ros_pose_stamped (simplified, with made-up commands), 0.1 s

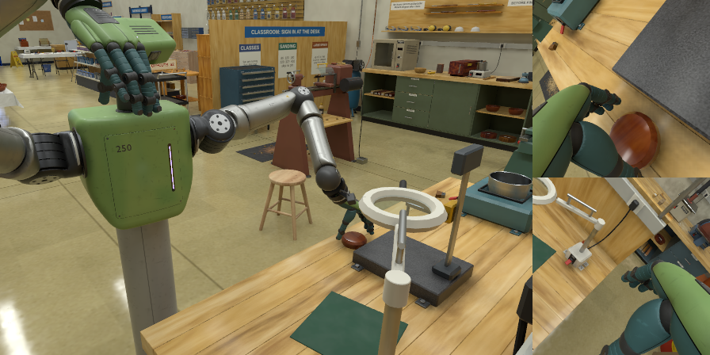R 438 -107 541, 0 0 -100, 93 37 0, 96, tips 15 -12 123, 21 106 124, 4 106 125, -13 107 122, -28 104 102. L 316 571 38, 0 -1 -100, -23 -97 1, 96, tips 15 12 123, 21 -105 124, 4 -106 125, -13 -106 122, -28 -104 103. Camera 1044 -257 647, -77 52 -37, 56 83 0
right_pose: {position: {x: 0.4384, y: -0.1068, z: 0.5411}, orientation: {x: -0.562, y: -0.827, z: 0.000, w: 0.000}}
right_gripper: {position: 0.0960}
right_thumb: {thumb_x: 0.0149, thumb_y: -0.0120, thumb_z: 0.1231}
right_index: {index_x: 0.0211, index_y: 0.1056, index_z: 0.1242}
right_middle: {middle_x: 0.0039, middle_y: 0.1063, middle_z: 0.1253}
right_ring: {ring_x: -0.0125, ring_y: 0.1067, ring_z: 0.1216}
right_little: {little_x: -0.0281, little_y: 0.1044, little_z: 0.1022}
left_pose: {position: {x: 0.3163, y: 0.5714, z: 0.0377}, orientation: {x: 0.993, y: -0.118, z: -0.001, w: 0.006}}
left_gripper: {position: 0.0960}
left_thumb: {thumb_x: 0.0151, thumb_y: 0.0116, thumb_z: 0.1232}
left_index: {index_x: 0.0211, index_y: -0.1053, index_z: 0.1244}
left_middle: {middle_x: 0.0040, middle_y: -0.1056, middle_z: 0.1253}
left_ring: {ring_x: -0.0125, ring_y: -0.1061, ring_z: 0.1216}
left_little: {little_x: -0.0281, little_y: -0.1038, little_z: 0.1025}

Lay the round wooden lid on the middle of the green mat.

right_pose: {position: {x: 0.4384, y: -0.1069, z: 0.5411}, orientation: {x: -0.562, y: -0.827, z: 0.000, w: 0.001}}
left_pose: {position: {x: 0.3163, y: 0.5714, z: 0.0197}, orientation: {x: 0.993, y: -0.118, z: 0.000, w: 0.005}}
left_gripper: {position: 0.0936}
left_thumb: {thumb_x: 0.0150, thumb_y: 0.0080, thumb_z: 0.1241}
left_index: {index_x: 0.0211, index_y: -0.1007, index_z: 0.1252}
left_middle: {middle_x: 0.0040, middle_y: -0.1012, middle_z: 0.1253}
left_ring: {ring_x: -0.0126, ring_y: -0.1019, ring_z: 0.1215}
left_little: {little_x: -0.0281, little_y: -0.1014, little_z: 0.1042}
